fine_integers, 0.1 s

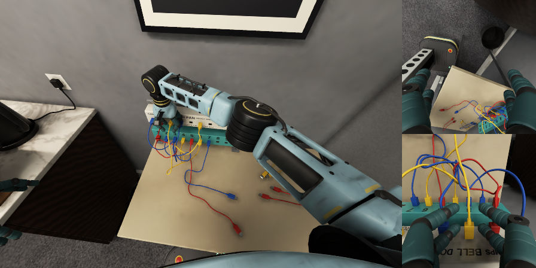R 571 47 979, 6 -2 -100, 28 96 0, 28, tips 19 -22 131, 19 22 131, -19 22 131, -19 -22 131. L 303 440 1021, 5 -26 -96, 99 16 1, 112, tips 19 66 131, 19 -66 131, -19 -66 131, -19 66 131. Base. Camera 129 -10 1447, 62 -11 -77, -17 -99 0
57091,4714,97890,4352,30522,-115,2783,1864,-2190,13129,1857,2213,13106,-1857,2211,13063,-1857,-2208,13130,30323,43951,102072,18894,22294,-2504,11170,1854,6623,13077,1857,-6603,13085,-1857,-6604,13077,-1857,6598,13091,0,0,0

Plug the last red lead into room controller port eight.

56977,4794,98070,4348,30523,-113,2676,1886,-2175,13135,1857,2113,13106,-1857,2285,13078,-1857,-2173,13138,30316,43956,102071,18895,22297,-2500,11170,1855,6618,13081,1857,-6595,13092,-1857,-6595,13084,-1857,6589,13098,0,4,3
